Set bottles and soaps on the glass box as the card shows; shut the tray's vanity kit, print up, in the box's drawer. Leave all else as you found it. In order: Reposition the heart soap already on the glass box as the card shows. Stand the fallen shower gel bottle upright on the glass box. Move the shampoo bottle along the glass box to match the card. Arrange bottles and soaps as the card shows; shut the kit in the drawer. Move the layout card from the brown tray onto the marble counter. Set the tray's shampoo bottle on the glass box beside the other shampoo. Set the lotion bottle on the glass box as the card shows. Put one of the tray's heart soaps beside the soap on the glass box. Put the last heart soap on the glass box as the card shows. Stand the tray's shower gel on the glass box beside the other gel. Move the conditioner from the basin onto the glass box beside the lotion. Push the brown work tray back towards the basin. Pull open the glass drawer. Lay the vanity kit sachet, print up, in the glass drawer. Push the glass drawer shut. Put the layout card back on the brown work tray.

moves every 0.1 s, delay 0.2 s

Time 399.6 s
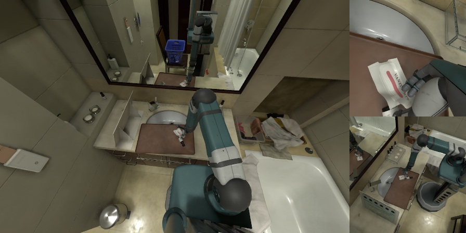C555 R516737362462588473542542580037t511519625i521571626m504571625e530592335 E508555

R505515496507509504500t505521496i500503500m500503500
R506515498508509504500t505521496
R507514499509509505500t502521496i500503500m500504500
R508512499511509505500t501524496m500506501
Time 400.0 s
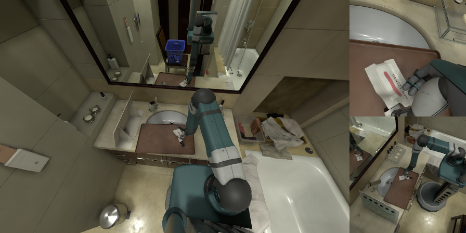C555 R515737361455588483549540577042t517515625i521573625m504571624e529593335 E508555

R508512499511509506500t499522496i500504500m500509502
R507512499511510506500t497521496i500502500m500510502
R506513499511510507500t496519496i500503500m500513502
R505514499512510508500t494518497m499514503
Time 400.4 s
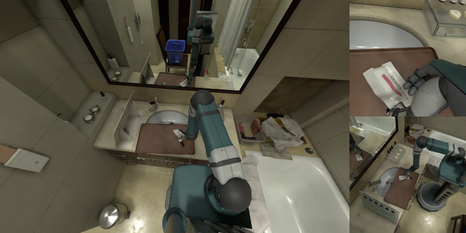C555 R515738360446584502556534576041t520518624i521577625m505571624e529597336 E508555

R504514500511509508500t493517496m499515503
R504513501t492516497m498516504
Rt491515497m498518504
R503513503t490514497m498519504
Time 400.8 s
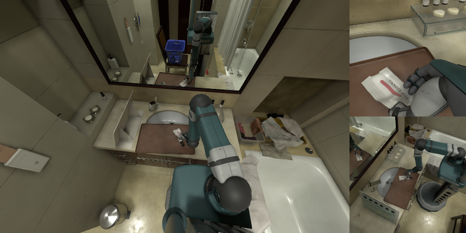C555 R515738360439576520561530573041t521519624i521578625m505572623e529604338 E508555

Rt489513498m497520504
Rt488513498m497522504
Rt486512498m496523504
Rt486512498m496525504
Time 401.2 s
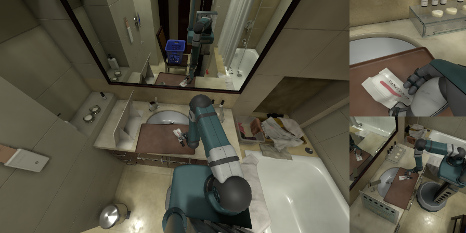C555 R515738360439576520561530573042t520518624i521578625m505572623e529604338 E508555

Rt485512498m496526504
Rt485511498m496528504
Rt484511497m496529504
Rt484511497m496530504
